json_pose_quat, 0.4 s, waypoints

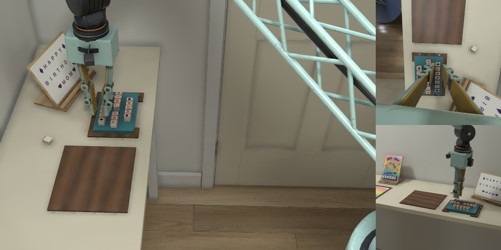R 664 -628 73, 1 7 -100, 99 -10 0, 26. Base. Camera 406 424 1035, 1 -71 -70, -100 -2 1
{"arm": {"position": [0.664, -0.628, 0.073], "rotation": [0.023, -0.742, -0.669, -0.028], "gripper": 0.026}, "base": [0.000, 0.000, 0.000]}

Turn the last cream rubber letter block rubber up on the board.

{"arm": {"position": [0.751, -0.581, 0.074], "rotation": [0.077, -0.801, -0.583, -0.108], "gripper": 0.027}}
